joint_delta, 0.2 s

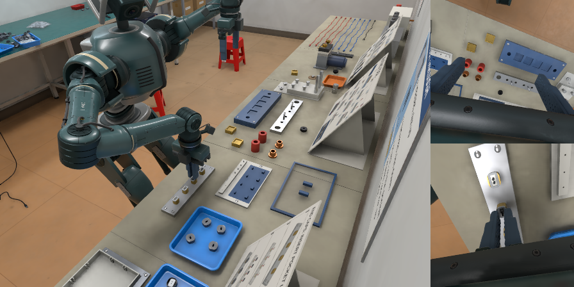R joints 91 56 -105 124 -97 78 -14, 363 -209 49, -1 0 -100, 99 -13 -1, 8. L joints 120 47 -84 114 121 -106 73, 344 172 322, 0 0 -100, 0 100 0, 110. Torso joints 348. Base. Camera 740 -846 725, -33 73 -60, 92 40 -3

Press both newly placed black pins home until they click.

R500500500499500500500492
